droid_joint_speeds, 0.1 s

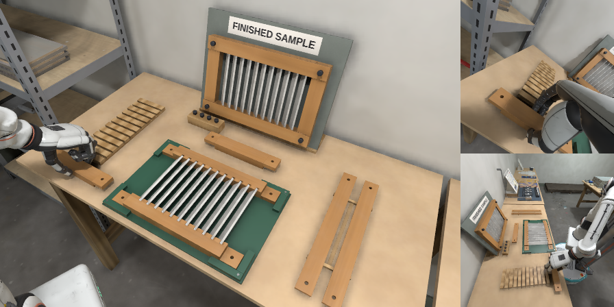R joints -77 5 124 -62 44 78, 262 480 31, -1 0 -100, 91 42 -1, 39, tips 22 38 176, 33 98 177, 9 98 178, -14 57 90, -30 56 82. Torso joints 403. Base. Camera 283 -320 736, 40 58 -71, 82 -57 0

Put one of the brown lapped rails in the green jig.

[0.02, -0.05, 0.01, 0.04, 0.02, -0.07, 0.83, 0.001, 0.014, 0.006, -0.003, -0.029, 0.000, -0.001, -0.037, -0.010, 0.000, -0.001, -0.017, 0.002, 0.000, -0.016, 0.000, 0.000, 0.000, 0.00]
